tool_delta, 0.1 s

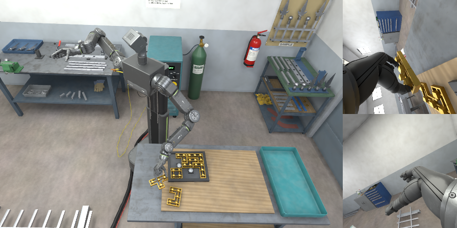R -694 774 1241, -37 24 -90, -93 -14 35, 81, tips 13 -10 103, 18 89 104, 3 90 105, -11 90 102, -24 88 86. L -19 1326 708, 32 62 -72, 91 0 41, 36, tips 12 -6 105, 13 -70 106, 5 -38 52, -8 -36 47, -18 -35 42. Base. Camera 1446, 3 71 70, 100 -4 0

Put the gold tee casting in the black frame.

R500500499500500500500 L523532479479500484485t501477497i501522496m500500500r500501500l500500500
